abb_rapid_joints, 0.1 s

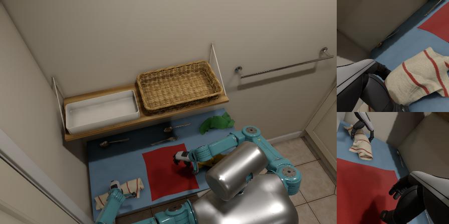R joints 80 8 -83 112 41 -82 60, 411 101 112, 0 0 -100, 75 66 0, 40, tips 15 19 124, 21 75 125, 4 74 125. L joints 48 97 -73 118 38 -30 63, 409 468 24, 0 -1 -100, -99 -13 0, 68, tips 15 -5 124, 21 -88 125, 4 -87 125. Torso joints 247. Base. Camera -168 330 1386, 59 -17 -79, -32 -95 -3
T_ROB_R: MoveAbsJ [80.4,7.9,-83.4,112.1,41.0,-81.5,59.6], vmax, fine, tool0;
T_ROB_R: g_MoveTo 40.1;
T_ROB_R: Set_thumb [15.4,19.3,124.1];
T_ROB_R: Set_index [21.3,74.6,125.4];
T_ROB_R: Set_middle [3.9,74.2,125.3];
T_ROB_L: MoveAbsJ [48.3,97.0,-73.2,117.7,37.7,-30.4,63.3], vmax, fine, tool0;
T_ROB_L: g_MoveTo 67.7;
T_ROB_L: Set_thumb [15.0,-5.0,124.2];
T_ROB_L: Set_index [20.9,-88.2,125.4];
T_ROB_L: Set_middle [3.8,-87.3,125.3];
Set_torso [246.9];
Set_base [0.0,0.0,0.0];

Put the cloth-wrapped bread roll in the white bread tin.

T_ROB_R: Set_thumb [15.5,19.2,124.1];
T_ROB_R: Set_index [21.2,74.7,125.4];
T_ROB_R: Set_middle [3.9,74.6,125.3];
T_ROB_L: MoveAbsJ [48.6,97.5,-72.5,118.8,38.5,-32.1,63.1], vmax, fine, tool0;
T_ROB_L: g_MoveTo 52.9;
T_ROB_L: Set_thumb [15.3,-15.2,124.2];
T_ROB_L: Set_index [20.9,-82.2,125.5];
T_ROB_L: Set_middle [3.8,-83.5,125.1];
Set_base [0.1,0.0,0.0];
